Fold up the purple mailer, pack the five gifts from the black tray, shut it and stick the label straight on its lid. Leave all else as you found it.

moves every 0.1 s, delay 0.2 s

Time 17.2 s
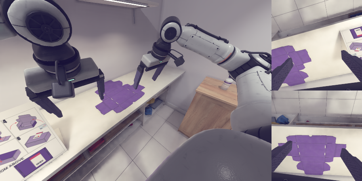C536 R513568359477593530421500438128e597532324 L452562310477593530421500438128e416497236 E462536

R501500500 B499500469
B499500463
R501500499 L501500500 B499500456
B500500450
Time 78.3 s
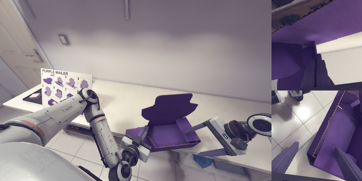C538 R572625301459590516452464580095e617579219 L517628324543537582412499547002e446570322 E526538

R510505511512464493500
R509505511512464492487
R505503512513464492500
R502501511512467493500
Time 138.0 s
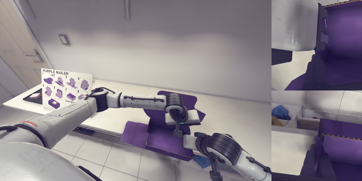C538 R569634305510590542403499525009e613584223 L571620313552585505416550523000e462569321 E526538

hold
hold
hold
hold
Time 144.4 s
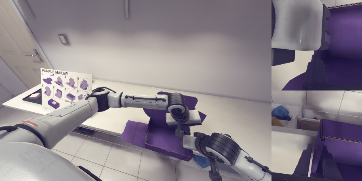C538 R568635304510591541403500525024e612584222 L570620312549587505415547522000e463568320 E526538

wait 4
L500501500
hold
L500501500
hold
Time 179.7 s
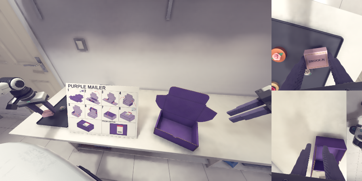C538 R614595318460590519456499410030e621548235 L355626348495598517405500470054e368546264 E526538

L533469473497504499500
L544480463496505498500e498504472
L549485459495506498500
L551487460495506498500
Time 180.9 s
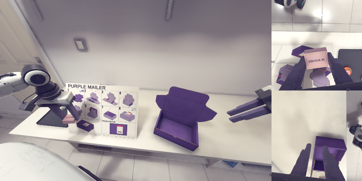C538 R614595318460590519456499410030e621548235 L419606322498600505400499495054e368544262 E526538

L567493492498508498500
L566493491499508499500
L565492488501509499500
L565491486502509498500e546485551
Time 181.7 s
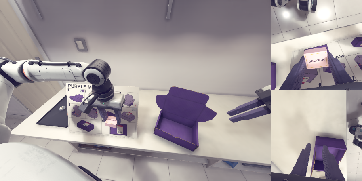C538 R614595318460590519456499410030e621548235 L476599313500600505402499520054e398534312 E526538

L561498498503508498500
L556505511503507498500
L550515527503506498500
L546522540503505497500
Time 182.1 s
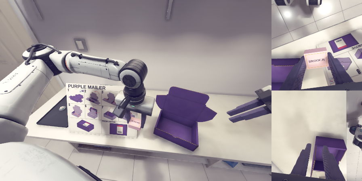C538 R614595318460590519456499410030e621548235 L503597311502600509405499533054e427529325 E526538

L544525544504505497500
L544524543505505497500e532512501
L548521533504504498500e540509498
L553517521503503498500e549508494
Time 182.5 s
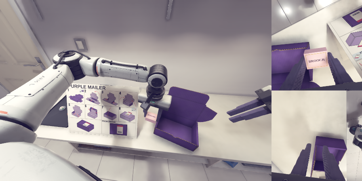C538 R614595318461590519456499410030e621548234 L524607327505599512408500540054e444534327 E526538

L559513507
L563509496
L565507491
L563509490
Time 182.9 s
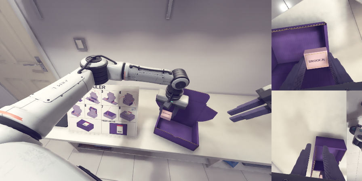C538 R614594318460590519456499410030e621548234 L548612333507599515410500543054e465537325 E526538

L551517493
L535527496e535515472
L517537499e519518482
L506542501
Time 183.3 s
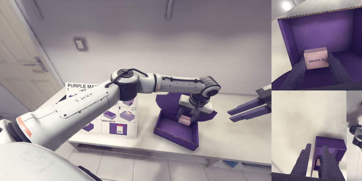C538 R614594318460590519456499410030e621548235 L572619329507599515410500543054e491543312 E526538

L501537502
L499526502501500500514
L499513501500500500508
L500503501500500500500
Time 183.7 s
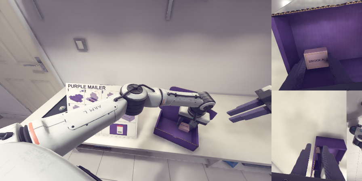C538 R614595318460590519456499410030e621548234 L575636329507599515410500543054e498553305 E526538

L500500501
hold
hold
hold
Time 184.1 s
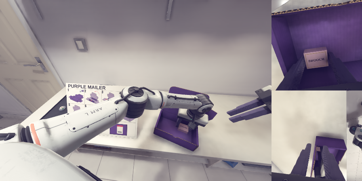C538 R614595318460590519456499410030e621548234 L575638329507599516410500543062e498555304 E526538

hold
L500484500
L500466500
L497453501e492472512
L490449501500500500490e485469517
L470464505e467477528
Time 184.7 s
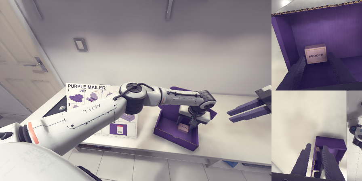C538 R614595318460590519456499410030e621548234 L575630329508598516410500543062e497551306 E526538

L451484509e451486535
L440493511e441492533
Re500499501 L436494510e439492526
L436493508e439492520
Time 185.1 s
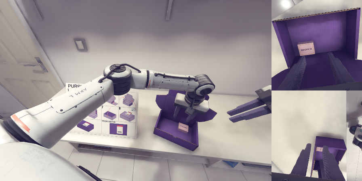C538 R614595318460590519456499410030e621548235 L563615332508598517410500543052e482540318 E526538

Re500501500 L438492506e441493513
L444487490498498502500e449491507
L451479470496496503500e460488502
L457472461496496503500e467483499
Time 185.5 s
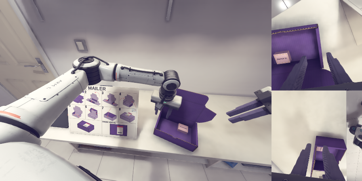C538 R614596318460590519456499410030e621549234 L535612335509598517410501543052e455538327 E526538

L457474458496496503500e470485497
L456475461496495502500e468485495
L454478465495495502500
L448489481495494503500
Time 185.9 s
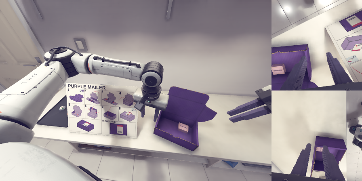C538 R614595318460590519456499410030e621548235 L515600320506599513408500538052e437530327 E526538

L441502501496493502500
L437509511496493502500
L436510513496493502500
L436510513497493502500
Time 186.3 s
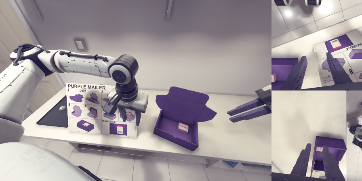C538 R614595318460590519456499410030e621548235 L492595312503600508404501529052e416530322 E526538

L436510513497492502500
L436510513497492502500
L436510513498493502500
L436509511500493501500
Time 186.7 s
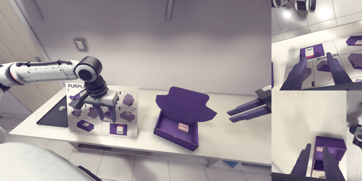C538 R614595318460590519456499410030e621548235 L464599317502600504402501518052e389536304 E526538

L435508509501493501500
L434508509502493501500e478511443
L435508509502493501500e484513447
L435508508502493501500
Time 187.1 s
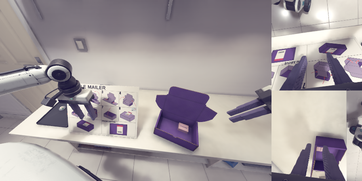C538 R614595318460590519456499410030e621548235 L436603322501600503400501508052e372541279 E526538

L435508508503493501500
L434508508503493502500
L435508510502493502500e498504474
L443508521503494501500e500505493
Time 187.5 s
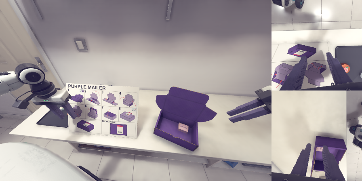C538 R614595318460590519456499410030e621548235 L407606325501600507400501497052e367545257 E526538

L453509536503495501500e501501516
L460510547503495501500
L464510554504495502500
L465509556504496502500
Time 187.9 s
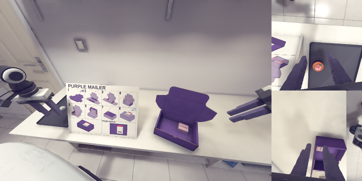C538 R614595318460590519456499410030e621548235 L382610335500599510401501488052e367546254 E526538

L466510555504496502500
L472520546
L480531534503498501500
L488524521
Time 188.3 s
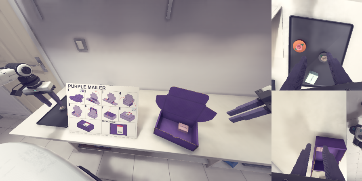C538 R614595318460590519456499410030e621548234 L366614358498599515402501481052e370543273 E526538

hold
hold
hold
L500519501
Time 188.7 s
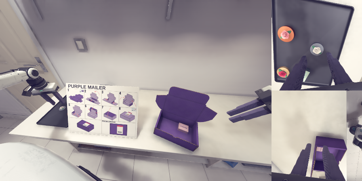C538 R614595318460590519456499410030e621548234 L360623367498599516402501480052e374542283 E526538

L500536501
L499535501500500501500
L499525500
L500513500
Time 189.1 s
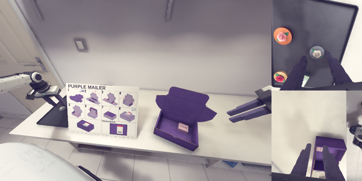C538 R614595318460590519456499410030e621548235 L360631367497599517402501480052e375542285 E526538

hold
hold
L500500500500500500480
L500500500
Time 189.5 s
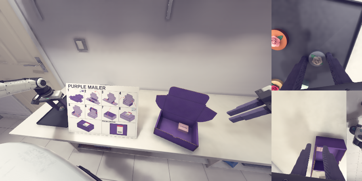C538 R614595318460590519456499410030e621548234 L360638367496598517402500480052e377543288 E526538

hold
hold
L500496500
L500478500
L500462500
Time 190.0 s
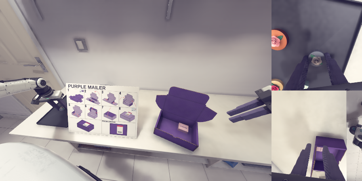C538 R614595318460590519456499410030e621548235 L360638367496599517402500480042e377543288 E526538

L500472500
L500491500
hold
hold
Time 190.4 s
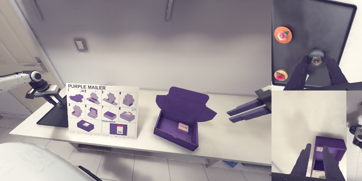C538 R614595318460590519456499410030e621548235 L360627368496598517402500480042e374542284 E526538

L507481490
L514463479499501499500e488504470
L523466464498503499500e486508460
L531478452497504499500e487509454
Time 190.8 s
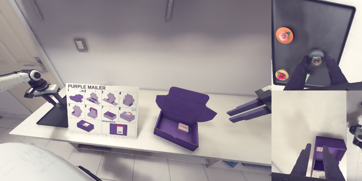C538 R614595318460590519456499410030e621548234 L361624366496599517402500480042e373542281 E526538

L534484446497504499500e490508454
L535485445497504499500e494508458
L537485448497504499500
L541485454496504499500
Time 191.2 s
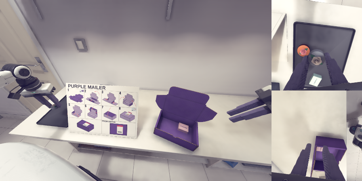C538 R614595318460590519456499410030e621548235 L374612347497599515401499484042e368545262 E526538

L551487469496506499500
L561489485497507499500e501498518
L566490493497507499500e502497533
L567490494497507499500e503495539
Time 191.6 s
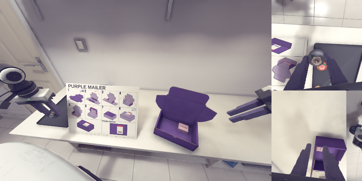C538 R614595318460590519456499410030e621548235 L392605328498599512400499491042e367546251 E526538

L566490493497507499500e508492547
L566489493497507499500e512491552
L567489493498507499500
L566490493498507499500
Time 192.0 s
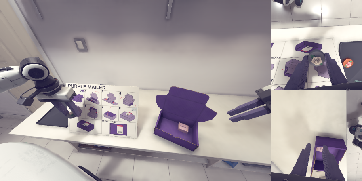C538 R614595318460590519456499410030e621548235 L421600325499600509400499502042e369544267 E526538

L565493489499508499500
L565496486500508498500
L565499484501508498500e544484550
L566499484501508498500e553485549
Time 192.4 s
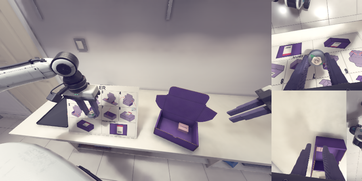C538 R614595318460590519456499410030e621548234 L450596322499600507401499513042e380538293 E526538

L565498484501507499500e559487545
L565500483501507499500e565489539
L565500483502508498500e568490530
L564501487502508498500e567493522
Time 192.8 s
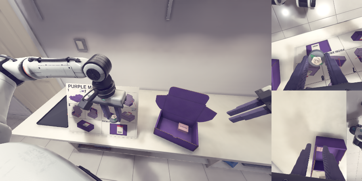C538 R614595318460590519456499410030e621548234 L478595315501600509403499524042e403532315 E526538

L557509506502507498500e553501514
L551518526502505498500e541507508
L546524538502504498500
L545526543502505498500
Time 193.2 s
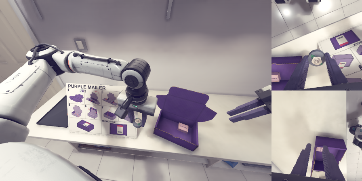C538 R614595318460590519456499410030e621548235 L505597312503599512406499534042e431530326 E526538

L544526544503505498500
L545525541503504498500
L552522530503503498500e546511495
L558519519
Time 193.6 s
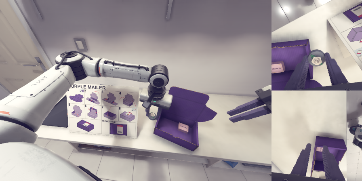C538 R614595318460590519456499410030e621548234 L525608330505599513409499541042e447536328 E526538

L549523511
L534531507
L517540504
L505544502
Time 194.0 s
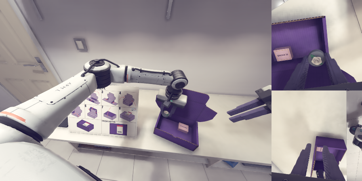C538 R614595318460590519456499410030e621548235 L548617339506599515410499543042e469542324 E526538

L500537501e502516497
L499525501500500499514
L500513500500500500508
hold
